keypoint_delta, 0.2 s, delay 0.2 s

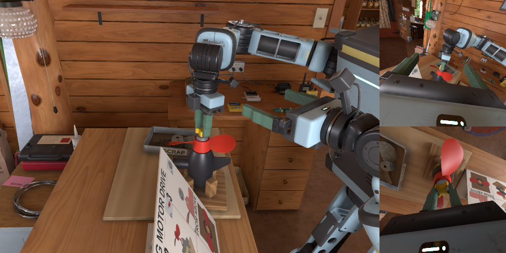R 48 418 719, 0 100 0, 56 0 -83, 27. L 160 230 501, -59 7 81, 81 -2 59, 110. Camera 658, 1 49 87, 100 -3 0

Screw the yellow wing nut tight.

R499500500534500483469500522 L500500501
